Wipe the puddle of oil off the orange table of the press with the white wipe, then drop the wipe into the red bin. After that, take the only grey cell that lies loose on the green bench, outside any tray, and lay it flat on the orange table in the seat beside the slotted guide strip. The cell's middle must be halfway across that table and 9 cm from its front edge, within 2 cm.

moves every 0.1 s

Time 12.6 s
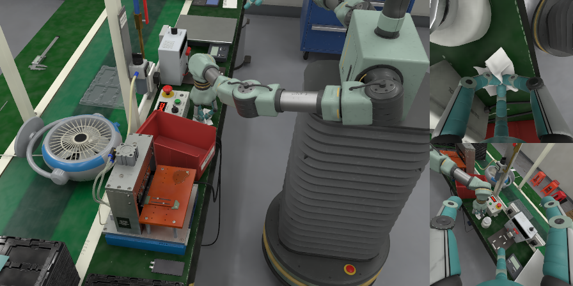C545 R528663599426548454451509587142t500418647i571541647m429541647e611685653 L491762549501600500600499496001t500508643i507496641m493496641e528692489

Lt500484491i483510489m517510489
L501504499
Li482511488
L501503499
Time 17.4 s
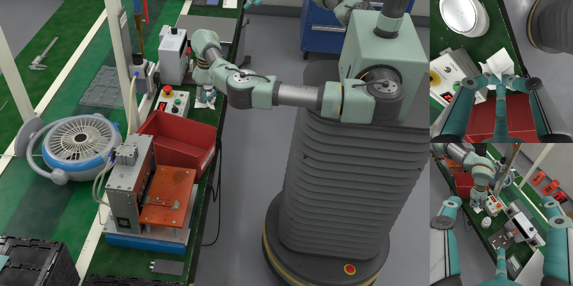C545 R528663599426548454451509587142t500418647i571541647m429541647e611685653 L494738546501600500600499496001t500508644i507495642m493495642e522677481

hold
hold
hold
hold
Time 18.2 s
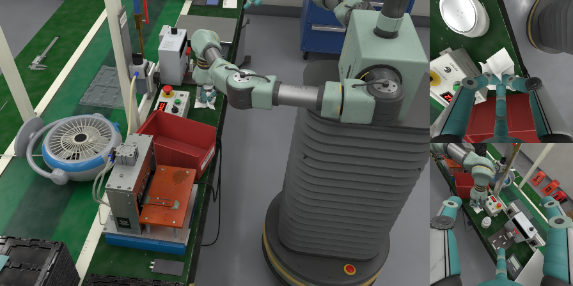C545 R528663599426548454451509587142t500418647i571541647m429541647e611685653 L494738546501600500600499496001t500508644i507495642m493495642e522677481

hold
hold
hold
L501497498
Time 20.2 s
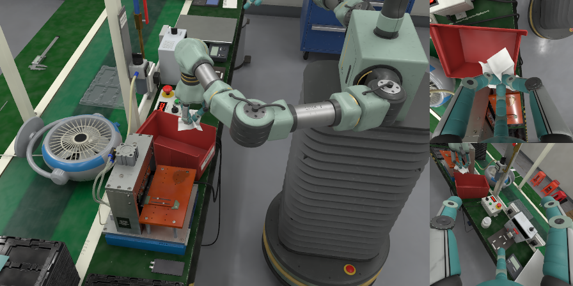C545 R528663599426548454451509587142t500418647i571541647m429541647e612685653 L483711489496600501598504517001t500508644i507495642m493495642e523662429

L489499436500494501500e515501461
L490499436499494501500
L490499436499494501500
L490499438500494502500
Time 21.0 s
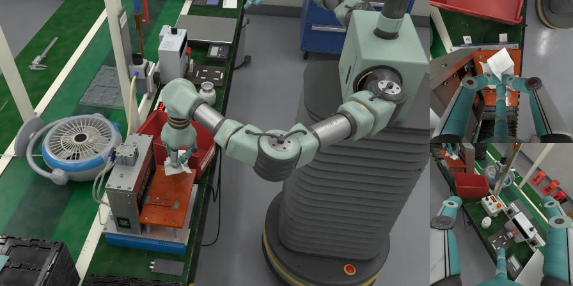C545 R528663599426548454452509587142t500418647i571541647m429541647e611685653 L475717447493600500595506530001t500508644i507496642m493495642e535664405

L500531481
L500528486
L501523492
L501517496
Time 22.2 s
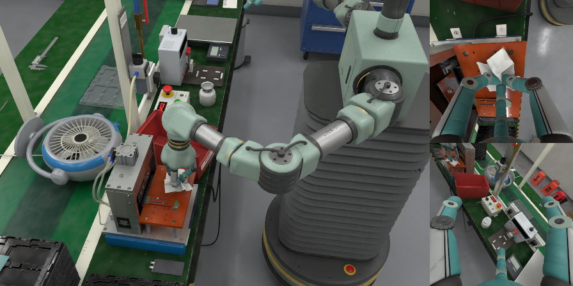C545 R528663599426548454452509587142t500418647i571541647m429541647e611685653 L474729442493600500595507530001t500508644i507496642m493495642e537671402

hold
hold
hold
hold
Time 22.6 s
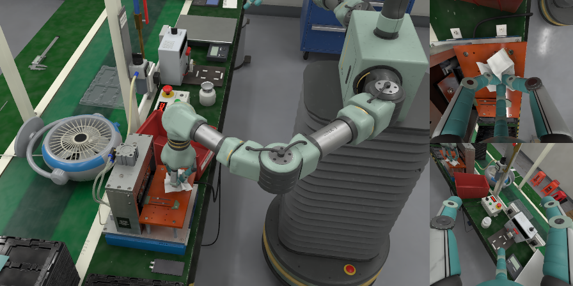C545 R528663599426548454452509587142t500418647i571541647m429541647e611685653 L474729442493600500595507530001t500508644i507496642m493495642e537671402

L500499500
L495501503
L489503506500499501500
L487505511
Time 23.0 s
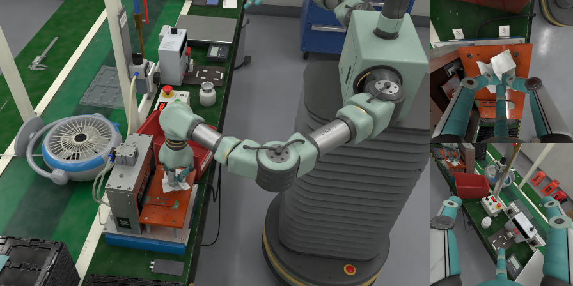C545 R528663599426548454452509587142t500418647i571541647m429541647e611685653 L472730444493600500595507531001t500508644i507496642m493495642e536671404

L489504514
L494505517
L498505518
L503504518
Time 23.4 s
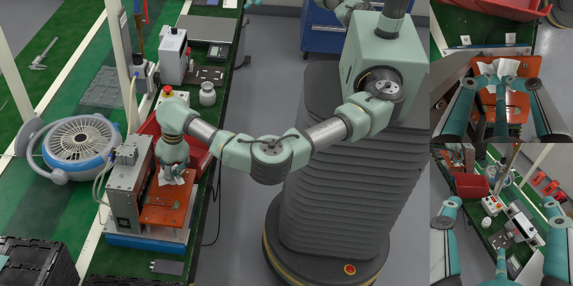C545 R528663599426548454451509587142t500418647i571541647m429541647e611685653 L469730449492600500595508531001t500507644i507495642m493495642e532671409

L508504517
L512504515
L516504512
L519504508
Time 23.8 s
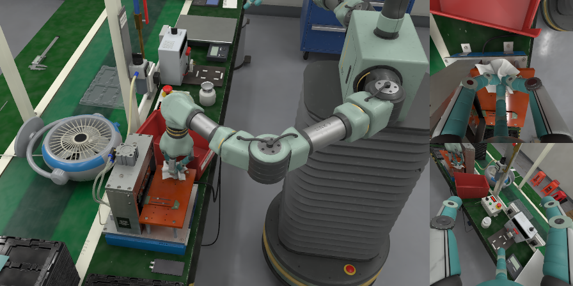C545 R528663599426548454452509587142t500418647i571541647m429541647e611685653 L473730455492600499595508531001t500507644i507495642m493495642e532672410

L521504502
L520505496
L518505490
L515505485
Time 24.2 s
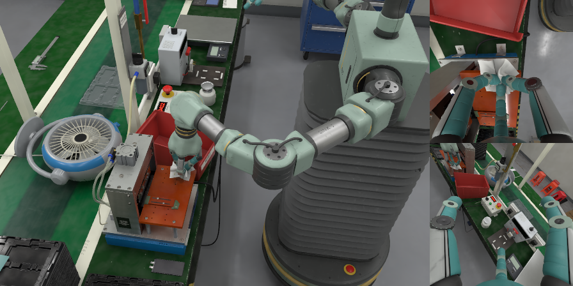C545 R528663599426548454452509587142t500418647i571541647m429541647e611685653 L479730454491600500595508531001t500507644i507495642m493495642e534672406

L512505481
L507505479
L502505479
L497505479
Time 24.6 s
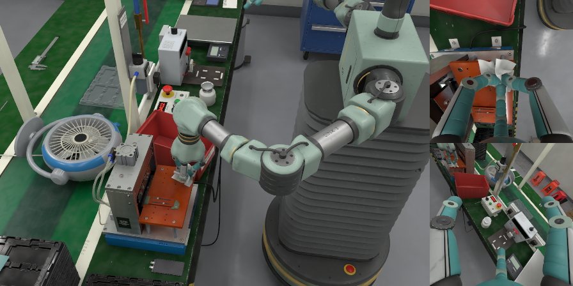C545 R528663599426548454451509587142t500418647i571541647m429541647e611685653 L480730448492600500595508531001t500507644i507495642m493495642e538672401

L493504481
L489504483
L486504487
L484503493
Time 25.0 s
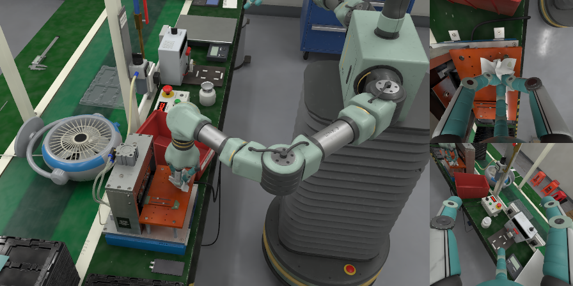C545 R528663599426548454451509587142t500418647i571541647m429541647e611685653 L476730443492600500595507531001t500508644i507495642m493495642e538671401

L483503499
L484503505
L487502510
L491502515
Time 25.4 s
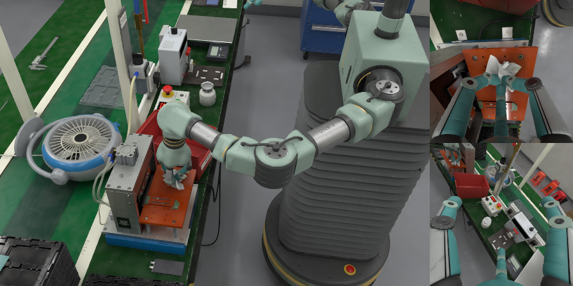C545 R528663599426548454452509587142t500418647i571541647m429541647e611685653 L471730445493600500595507531001t500508644i507495642m493495642e534671406

L495502517
L500502518
L505503518
L510503517
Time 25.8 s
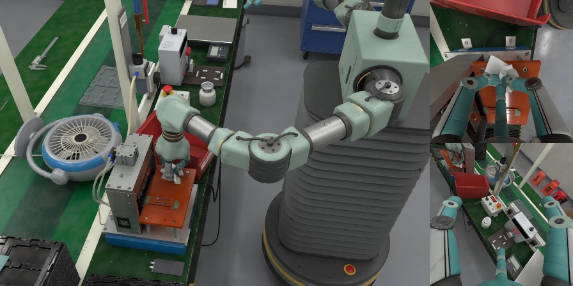C545 R528663599426548454452509587142t500418647i571541647m429541647e611685653 L470730452492600500595508531001t500507644i507495642m493495642e532671410

L514504514
L517504509
L519504503
L520504497
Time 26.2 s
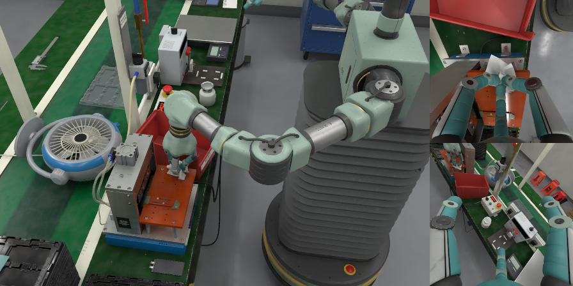C545 R528663599426548454452509587142t500418647i571541647m429541647e611685653 L475730455492600500595508531001t500507644i507495642m493495642e532671408

L519505492
L515505487
L511505484
L507505482
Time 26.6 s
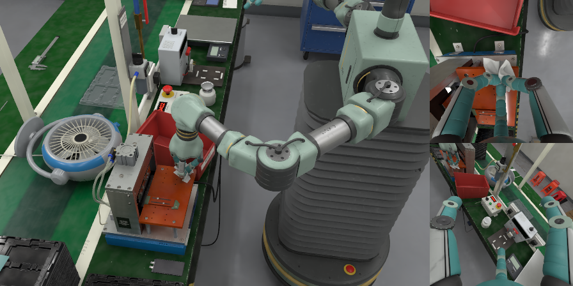C545 R528663599426548454451509587142t500418647i571541647m429541647e611685653 L479730452492600500595508531001t500507644i507495642m493495642e536671404

L503505481
L498505481
L494504482
L490504486
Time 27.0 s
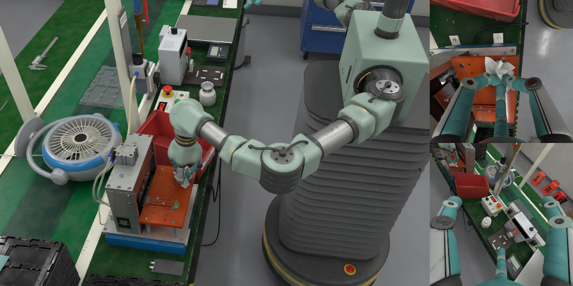C545 R528663599426548454451509587142t500418647i571541647m429541647e611685653 L478730446492600500595507531001t500508644i507495642m493495642e537671401

L487504490
L486503497
L487503502
L490503507
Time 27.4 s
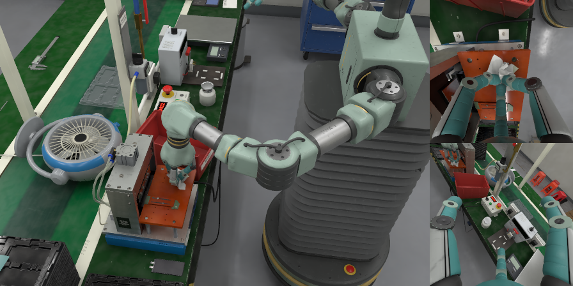C545 R528663599426548454451509587142t500418647i571541647m429541647e611685653 L474730445493600500595507531001t500507644i507495642m493495642e535670404

L494503510
L498503512m519512486
L502503513
L506503513
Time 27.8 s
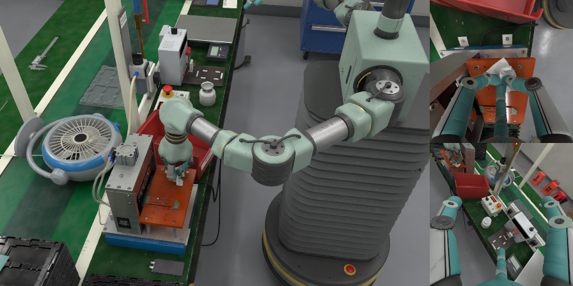C545 R528663599426548454452509587142t500418647i571541647m429541647e611685653 L472730450492600500595508531001t500507644i507495642m493495642e533670407

L510503510
L513504506
L514504500
L513504495
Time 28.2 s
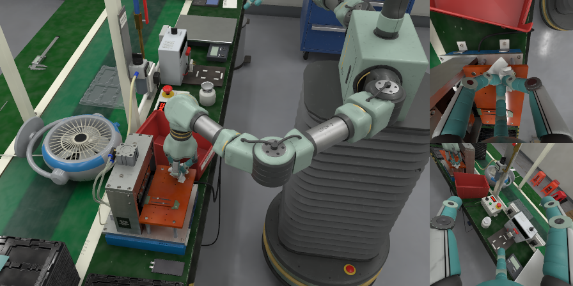C545 R528663599426548454452509587142t500418647i571541647m429541647e611685653 L475730452492600500595508531001t500507644i507495642m493495642e534670406

L510504490
L506505488
L502505487
L497505489
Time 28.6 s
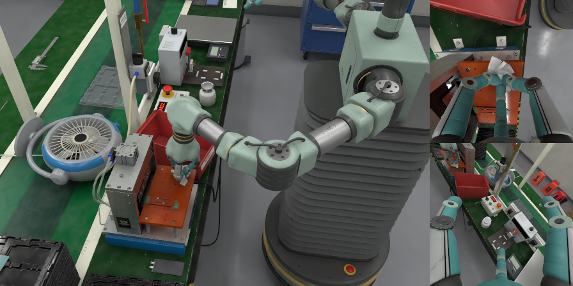C545 R528663599426548454451509587142t500418647i571541647m429541647e611685653 L477730449492600500595508531001t500507644i507496642m493495642e536671404

L494504492
hold
hold
L500504497
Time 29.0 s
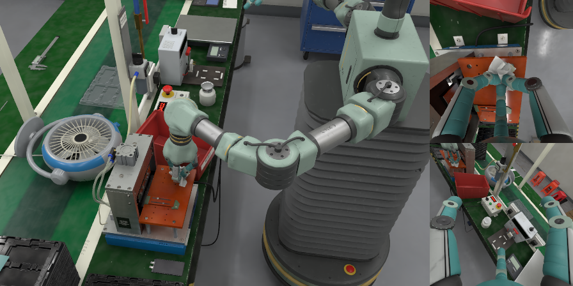C545 R528663599426548454451509587142t500418647i571541647m429541647e611685653 L475730448492600500595507531001t500507644i508496642m493495642e535670404

hold
hold
hold
hold
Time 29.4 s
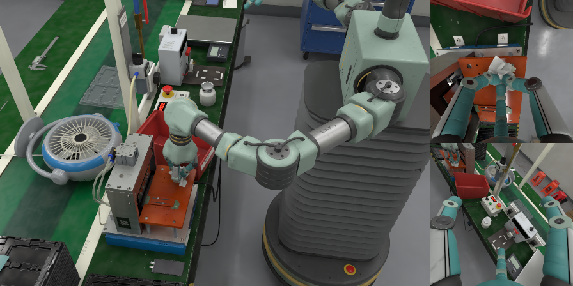C545 R528663599426548454451509587142t500418647i571541647m429541647e611685653 L475730448492600500595507531001t500507644i508496643m493495642e535670404

L500496498
L501486499
L501472502
L502461506
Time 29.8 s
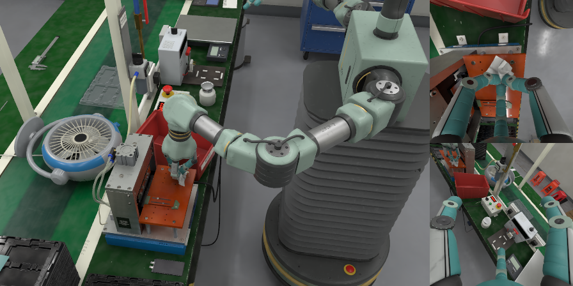C545 R528663598426548454452509587142t500418647i571541647m429541647e611685653 L475726448492600500595507531001t500508644i508496643m493495643e535668404

L502461515
L501468524
L500480534500500499500
L499489539
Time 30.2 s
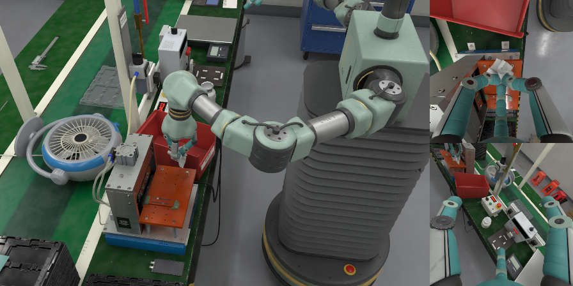C545 R528663599426548454452509587142t500418647i571541647m429541647e612685653 L475714457493600500595507531001t500508644i508495643m493495643e532661409

L499495535
L500497526
L500497513500501500500
hold
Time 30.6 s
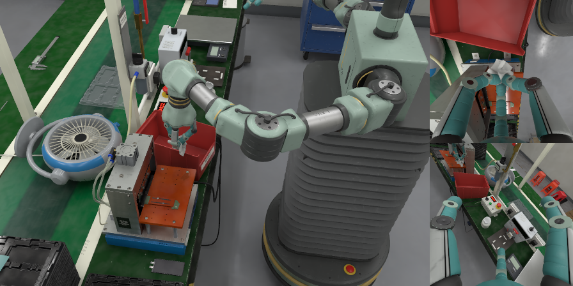C545 R528663599426548454451509587142t500418647i571541647m429541647e611685653 L474713466493600499595507530001t500508644i508495643m493495643e529660416

hold
hold
hold
hold
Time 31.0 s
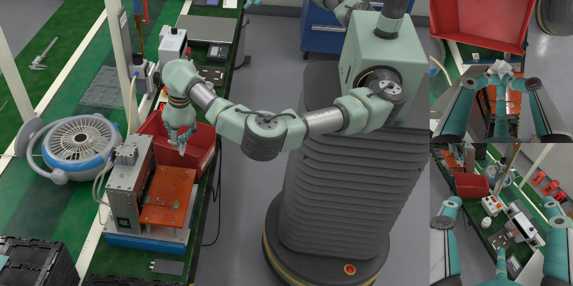C545 R528663599426548454451509587142t500418647i571541647m429541647e611685653 L474713466493600499595507530001t500508644i508495643m493495643e528660416

hold
hold
hold
hold
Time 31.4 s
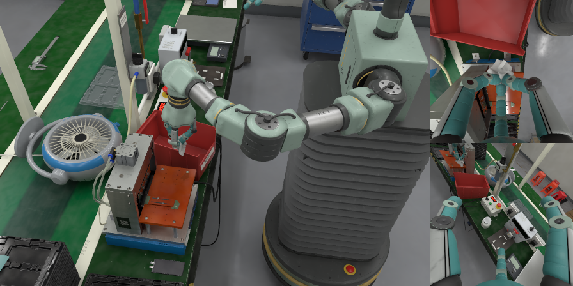C545 R528663599426548454452509587142t500418647i571541647m429541647e611685653 L474713466493600499595507530001t500507644i508495643m492495643e528660416

hold
hold
hold
hold
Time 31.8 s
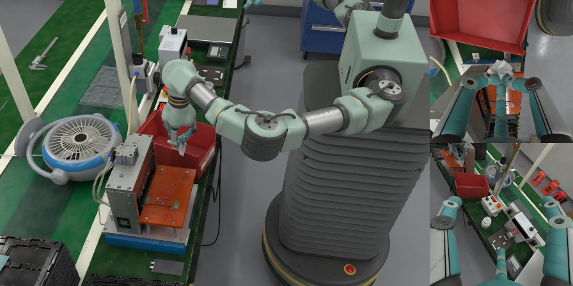C545 R528663599426548454452509587142t500418647i571541647m429541647e611685653 L474713466493600499595507530001t500507644i508495643m492495643e528660416

hold
L504499492
L506499483
L509500469500499500500
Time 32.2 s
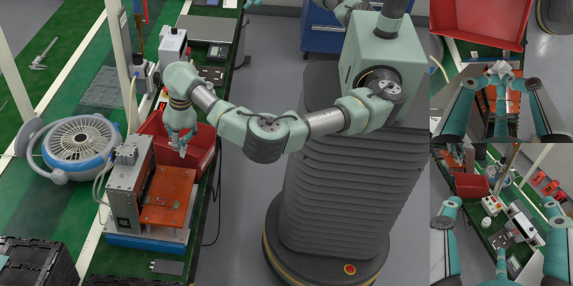C545 R528663599426548454451509587142t500418647i571541647m429541647e611685653 L475713463493600499595507530001t500507644i507496643m492495643e529660414

L511500461
L511504458
L511509462
L508517471
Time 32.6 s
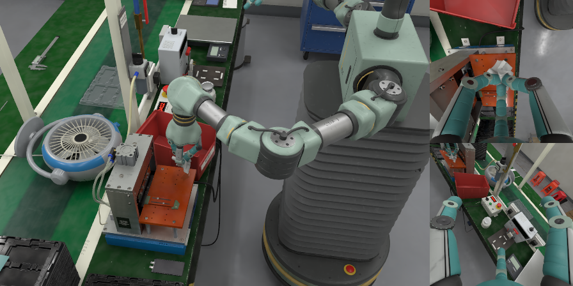C545 R528663598426548454451509587142t500418647i571541647m429541647e611685653 L479715449493600500595507531001t500507644i508496643m492495643e536661404

L506522481
L503525491e502520495
L502526496e500520499
L501523499
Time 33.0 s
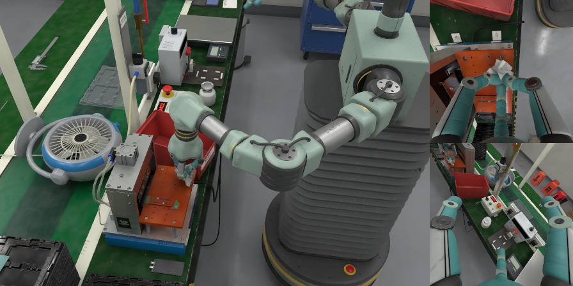C545 R528663599426548454452509587142t500418647i571541647m429541647e612685653 L479725445493600499595506531001t500507644i508496643m492495643e538667400

L501519499
L502511500
hold
L501499500
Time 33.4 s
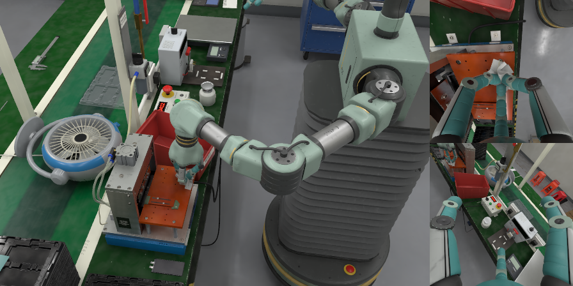C545 R528663598426548454451509587142t500418647i571541647m429541647e612685653 L480729445493600499595507531001t500507644i508496643m492495643e538670400

hold
hold
hold
hold
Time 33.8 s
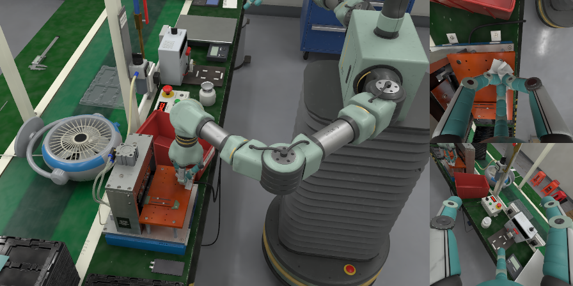C545 R528663599426548454452509587142t500418647i571541647m429541647e612685653 L479729445493600499595507531001t500507644i508496643m492495643e538670400

hold
hold
hold
hold
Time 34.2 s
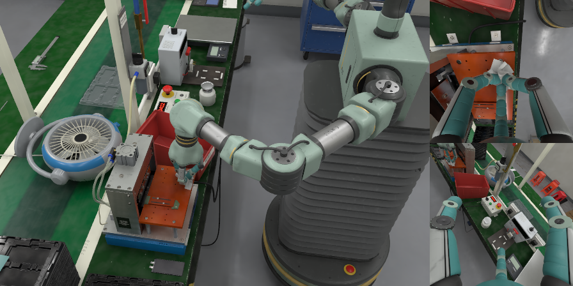C545 R528663599426548454452509587142t500418647i571541647m429541647e612685653 L479729445493600499595507531001t500507644i508496643m492495643e538669400

L501499500
L498500502
L494503505
L493504508
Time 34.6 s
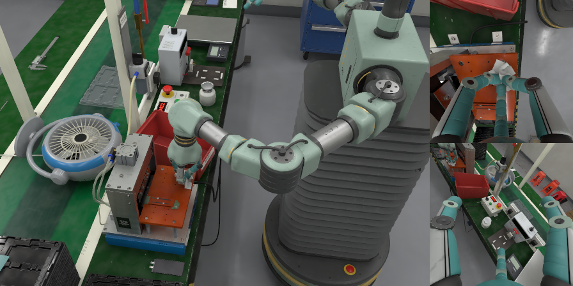C545 R528663599426548454452509587142t500418647i571541647m429541647e612685653 L478729446493600499595507531001t500507644i508496643m492495643e537670401

L494505511
L497505512500500501500
L500506512
L503506512
